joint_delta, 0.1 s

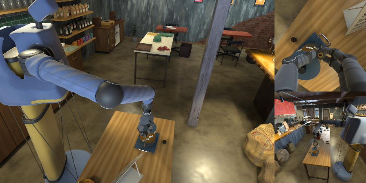R joints 92 41 -118 100 -63 -5 -54, 751 -270 188, 2 -1 -100, -93 -37 -2, 20, tips 0 -23 176, 15 21 177, -15 18 177. Torso joints 919. Base. Camera 585 -1206 1146, 8 84 -53, 100 -8 3

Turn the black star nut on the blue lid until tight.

R476509539498474486741485t500515494i500490496m500493498 B500500500
